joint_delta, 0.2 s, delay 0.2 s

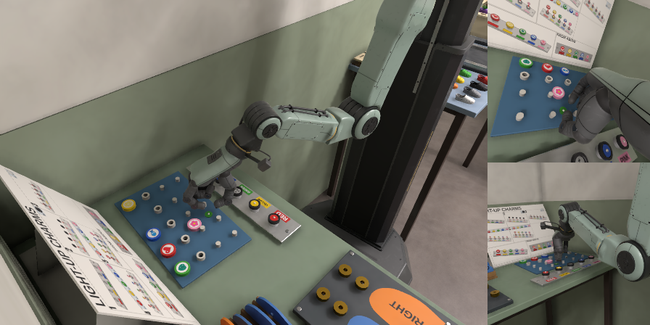R joints 18 7 106 -9 -74 23, 610 -182 848, 11 6 -99, 76 -64 5, 8, tips 22 37 129, 24 75 130, 8 52 89, -13 48 79. Torso joints 649. Camera 1038 282 1535, -58 -48 -65, -65 76 1

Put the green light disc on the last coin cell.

R495498497497507509501t500500500i500500500m500500500r500500500
